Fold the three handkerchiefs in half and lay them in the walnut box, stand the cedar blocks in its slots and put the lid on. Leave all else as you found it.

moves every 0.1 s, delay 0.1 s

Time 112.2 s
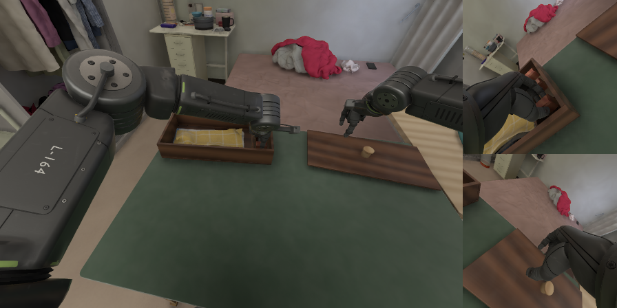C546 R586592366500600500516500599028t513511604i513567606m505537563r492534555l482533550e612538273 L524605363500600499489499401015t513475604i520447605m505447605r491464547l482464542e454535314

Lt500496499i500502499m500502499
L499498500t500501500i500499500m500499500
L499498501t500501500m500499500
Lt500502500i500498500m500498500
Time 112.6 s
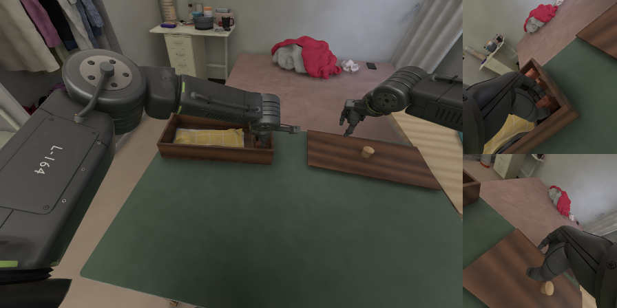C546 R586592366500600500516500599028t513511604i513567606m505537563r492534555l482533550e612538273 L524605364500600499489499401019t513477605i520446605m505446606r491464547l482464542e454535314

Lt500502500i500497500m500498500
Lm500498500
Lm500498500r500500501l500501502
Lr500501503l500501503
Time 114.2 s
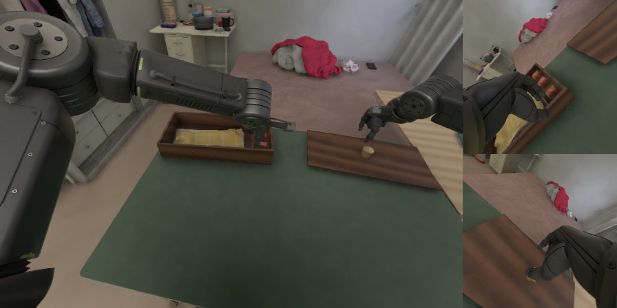C546 R604595362500600500518501598028t513511604i513567606m505537563r492534555l482533550e618542266 L516592346500600500470500405024t512479605i520443605m505443606r492466555l482467550e437523310

R526505493 L470500434500521500500e455491486
R516503495 L475500447499517500500
L482500461499513500500
L489500476
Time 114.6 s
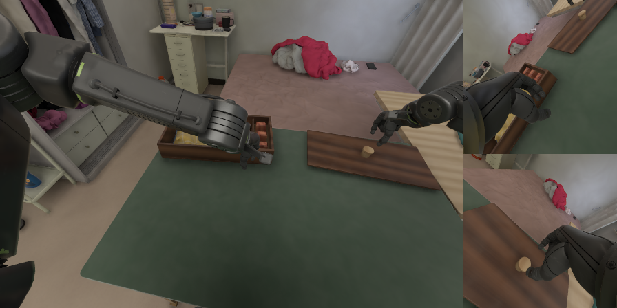C546 R611597361500600500519500598028t513511604i513567606m505537563r492534555l482533550e619543264 L508592329501600501452501412024t512479605i520443605m505443606r492466555l482467550e425521306

L494501487
hold
L498500497
hold
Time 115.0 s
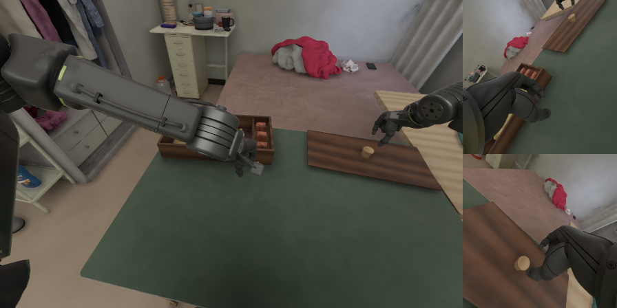C546 R612597361500600500519500598028t513511604i513567606m505537563r492534555l482533550e619543264 L507592326500600500449500414024t512479605i520443605m505443606r492466555l482467550e423521305

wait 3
Rt500498500i500503500m500500503
Rt500491501i502510501m499503518
Rt500484500i504517500m499522536
Rt500482498i505517498m500544537
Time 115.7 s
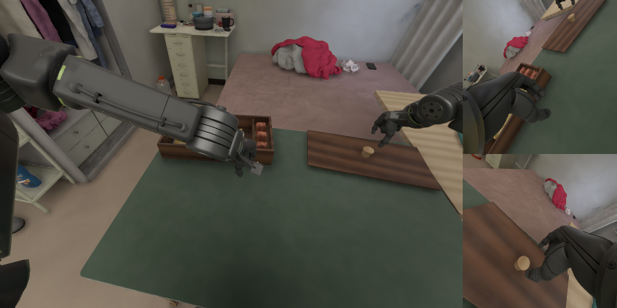C546 R612597361500600500519500598044t513503605i515578607m504540583r492534555l482533550e619543264 L507592326500600500449500414024t512479605i520443605m505443606r492466555l482467550e423521305

Rt500487498i505511498m501547523
Rm501530506
Rm501515500
hold
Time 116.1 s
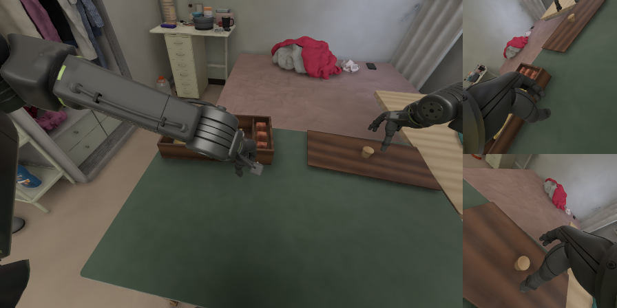C546 R612597361500600500519500598081t513490603i520589604m505587606r492534555l482533550e619543264 L507592326500600500449500414024t512479605i520443605m505443606r492466555l482467550e423521305

hold
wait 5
Rt500502501i500498501m500499500
R499501499t500511501i500491501m500494499
R499504500t500516501i500486501m500488500
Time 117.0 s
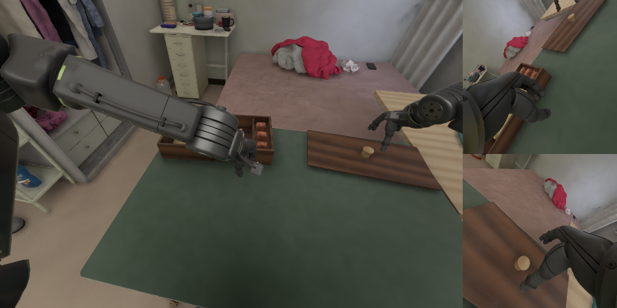C546 R612597361500600500519500598081t513492604i520586605m506588605r492534555l482533550e619543264 L507592326500600500449500414024t512479605i520443605m505443606r492466555l482467550e423521305

R499506500t500511501i500488500m500488500
R499508500i500490499m500488500
R499508499t500501499i500496500m500488500
R499509499t500502498i500495500m500495500
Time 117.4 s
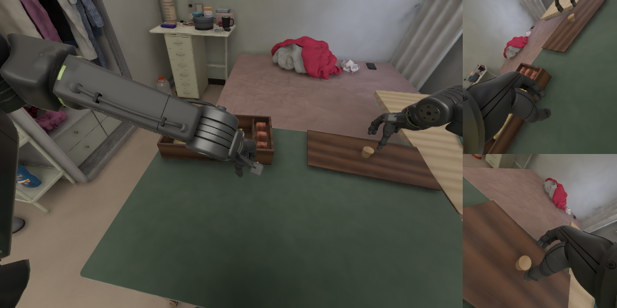C546 R612599361500600500519500598055t513504606i520571605m505572605r492534555l482533550e619544264 L507592326500600500449500414024t512479605i520443605m505443606r492466555l482467550e423521305

R499509499t500506499i500496500m500495500
R498509499t500499500i500498500m500498500
R498509499t500506500i500494500m500494499r500500499l500500499
R498509499t500504500i500499500m500499500r499500500l500500501
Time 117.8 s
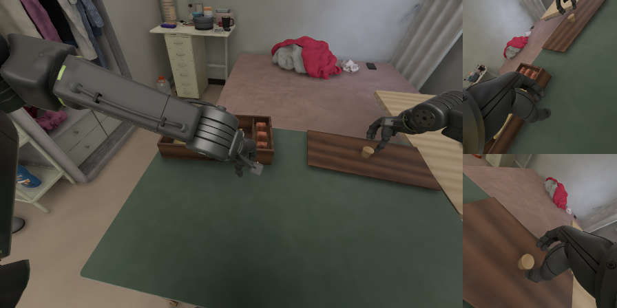C546 R612602361500600500519500598048t513507605i520567605m505567605r492534555l482533549e619545265 L507592326500600500449500414024t512479605i520443605m505443606r492466555l482467550e423521305

R499509499t500503499r499500500
R499510499t500501499r500500501
R499513499
R499516499t500501500e498503504
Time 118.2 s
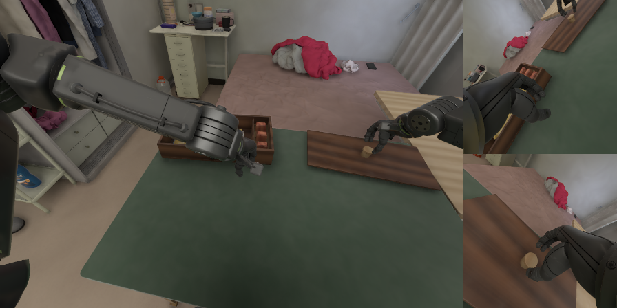C546 R611606361500600499519500598043t513511604i520567605m505567605r492534556l482533550e619546265 L507592326500600500449500414024t512479605i520443605m505443606r492466555l482467550e423521305

R499518499e498504504
R499517499e498504504
R499512499e498503504
R499507499
